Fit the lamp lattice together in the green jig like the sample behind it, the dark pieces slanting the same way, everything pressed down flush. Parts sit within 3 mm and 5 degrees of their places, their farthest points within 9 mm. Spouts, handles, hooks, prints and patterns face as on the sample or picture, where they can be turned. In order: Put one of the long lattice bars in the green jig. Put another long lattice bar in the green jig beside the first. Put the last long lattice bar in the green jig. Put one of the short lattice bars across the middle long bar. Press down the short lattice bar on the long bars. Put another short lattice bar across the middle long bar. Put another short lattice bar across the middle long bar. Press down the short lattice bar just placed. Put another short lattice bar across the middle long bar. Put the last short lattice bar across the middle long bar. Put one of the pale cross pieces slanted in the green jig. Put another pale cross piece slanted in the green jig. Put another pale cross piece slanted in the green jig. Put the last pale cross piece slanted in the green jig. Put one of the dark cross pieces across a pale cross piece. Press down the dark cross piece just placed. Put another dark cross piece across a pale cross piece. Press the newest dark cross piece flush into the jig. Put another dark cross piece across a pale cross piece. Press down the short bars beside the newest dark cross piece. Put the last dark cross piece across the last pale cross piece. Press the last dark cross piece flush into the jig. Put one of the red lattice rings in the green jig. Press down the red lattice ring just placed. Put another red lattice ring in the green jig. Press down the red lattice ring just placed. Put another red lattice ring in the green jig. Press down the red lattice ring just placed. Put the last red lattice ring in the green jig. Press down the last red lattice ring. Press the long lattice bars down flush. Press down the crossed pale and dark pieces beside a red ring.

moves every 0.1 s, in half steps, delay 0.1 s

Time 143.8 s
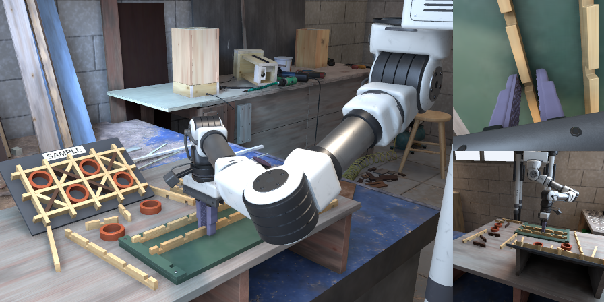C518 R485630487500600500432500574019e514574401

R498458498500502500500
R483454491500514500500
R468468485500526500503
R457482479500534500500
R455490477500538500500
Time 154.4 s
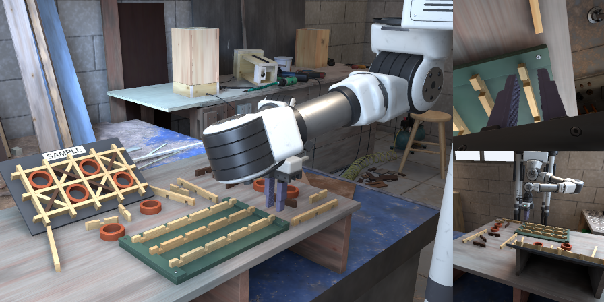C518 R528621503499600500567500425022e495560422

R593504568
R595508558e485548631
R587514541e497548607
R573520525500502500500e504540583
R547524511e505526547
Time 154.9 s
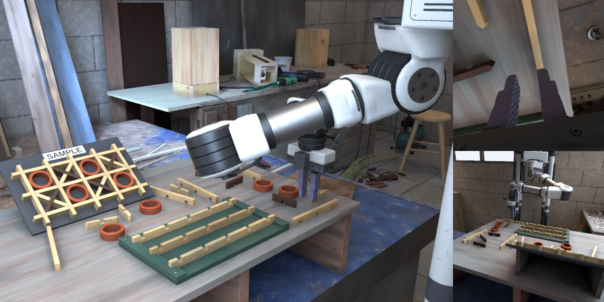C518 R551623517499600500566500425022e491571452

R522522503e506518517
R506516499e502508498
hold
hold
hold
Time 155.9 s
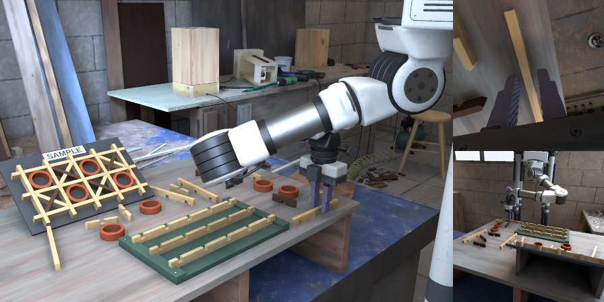C518 R555632519500600501565501424022e492574454

R500504500
hold
R500500500500500500478
hold
hold
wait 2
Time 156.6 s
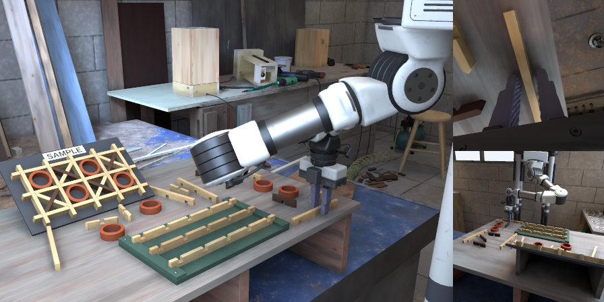C518 R555632519500600501565501424009e492575454

hold
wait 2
R500476500
R496454499500498500500
R478444497500486500500e496486485
R456452494500474500500e498488459
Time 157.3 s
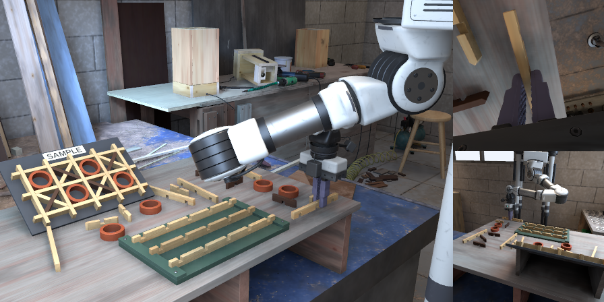C518 R555626519500600501566501425008e491573454

R443468486500466500500e501490437
R439482477500464500500e507488426
R440492471500462500500e514492421
R442496469500460500500e518494422
R442498471498460502500e516496430
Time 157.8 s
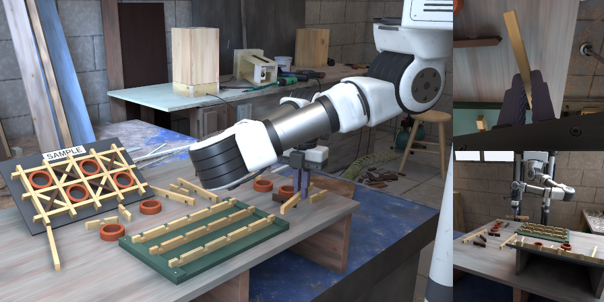C518 R540620514500600501586500449008e493570438

R441498473498462502500
R439500475500462500500
R439500477500462500500
R439500477500462500500
R439500477500462502500
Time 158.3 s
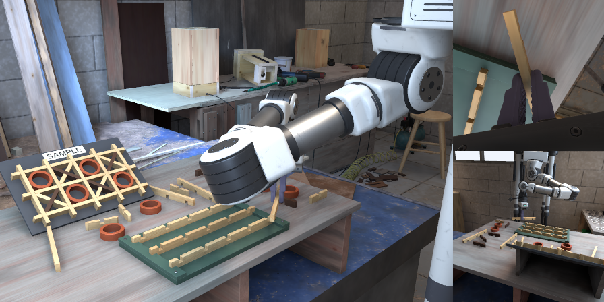C518 R523620506500600500599500484008e499569419

R439500477500462502500e522502457
R439500477500462500500e524506463
R439500477500462500500
R439500477500462500500
R439500477500462502500
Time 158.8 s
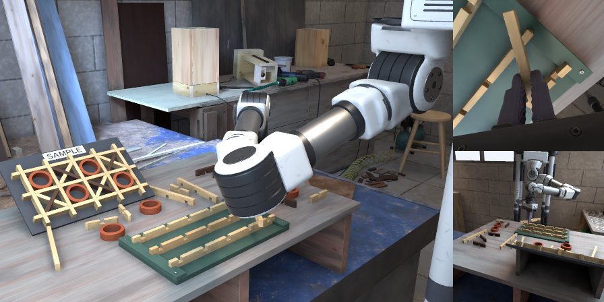C518 R509620501500600500599500514008e503569411

R439500477500462502500
R439500475500462502500
R439500477500462500500e515506482
R439502477500462500500e514510486
R439506477500462500500
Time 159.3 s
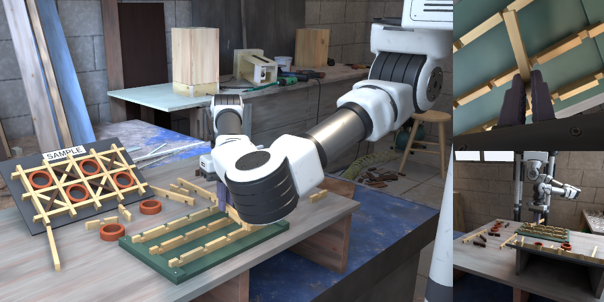C518 R494620495500600500589500547008e507569406

R445508478500466502500
R454510481500472502500
R469514489500480500500
R483518493500488500500
R492514497
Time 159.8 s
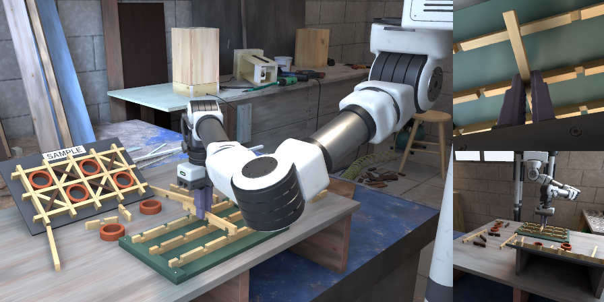C518 R482623490500600500574500567008e510571404

hold
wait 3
R500502502
R500506502
R500512500
R500516500
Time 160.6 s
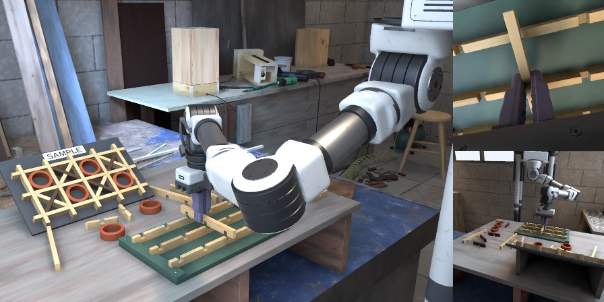C518 R482625490499600500574501568008e510572404

R500516500
R500518500
R500524500
R500530500
R500534500
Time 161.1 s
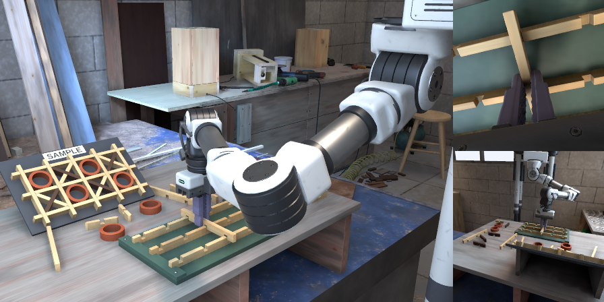C518 R482628490499600500574501568008e511573404

R500538500
R500536500
R500536500497500495500
hold
hold
R500518502
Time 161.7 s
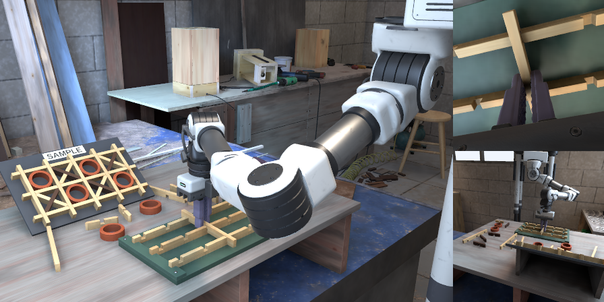C518 R482628490497600502574501568008e512573403

R500504502497500495511e495502507
R498492502e502504500
hold
hold
hold
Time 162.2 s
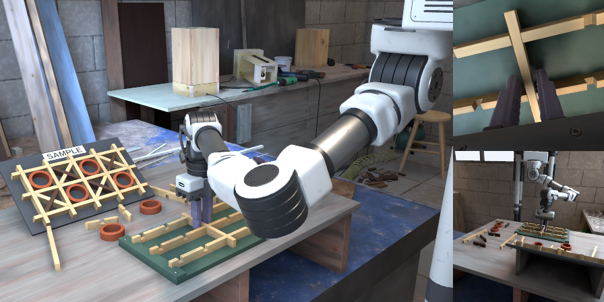C518 R482628490499600500574500568019e511574404

R500500500
hold
hold
hold
R500484500
R499470504
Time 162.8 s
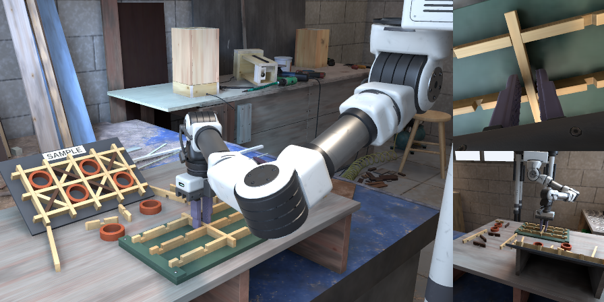C518 R482628490499600500574500568019e511574404

R493468523
R486480540
R486492542
R489502533
R493510517
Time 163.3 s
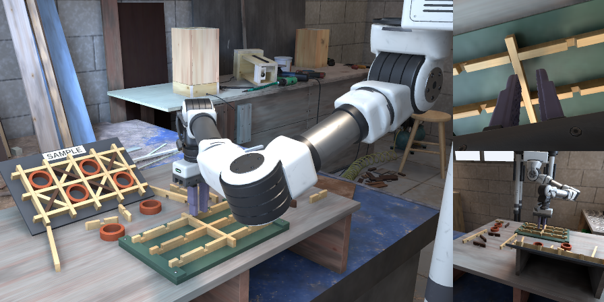C518 R479623497499600500574500568019e505571411

R497516506500500500500
R500520500
R500520500
R500518500
R500520498
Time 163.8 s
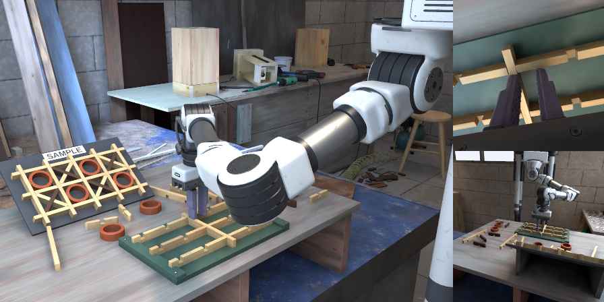C518 R479626498499600500574500568019e505572411

R500526500
R500530500
hold
hold
R500504500
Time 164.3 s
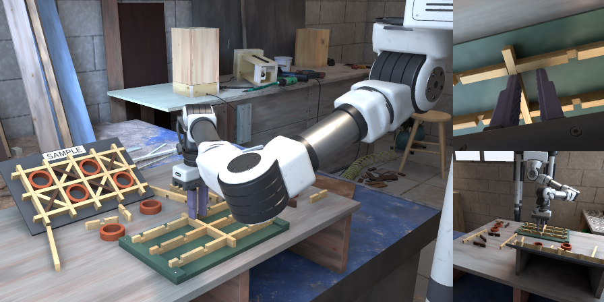C518 R479626498498600499574502568019e505572412

R499478506e495494503
R496462542e477492535
R492458582502502500503e454486576
R490476610500504500500e447488599
R489492618e454492608
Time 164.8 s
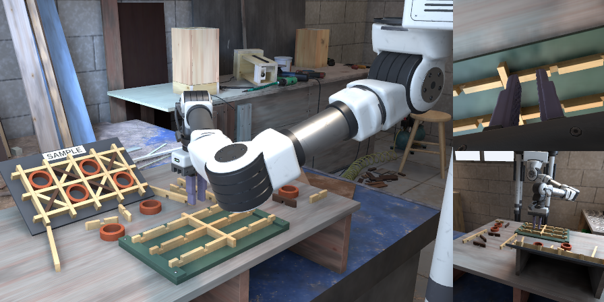C518 R478620509499600500574501567020e500570419

R489498620500504500500
R489500620
R489504620502504500500
R489508618
R489516603
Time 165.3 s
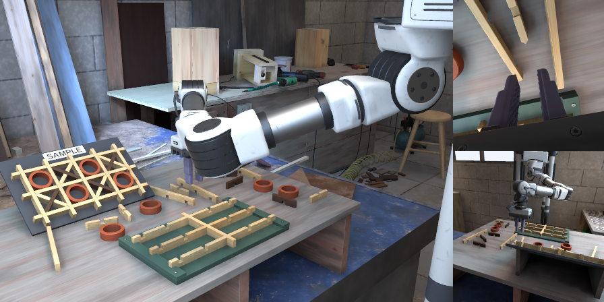C518 R475620539500600499576500565022e490568447

R490526585502502502500
R492530551
R497530524
R497518504
R500508500
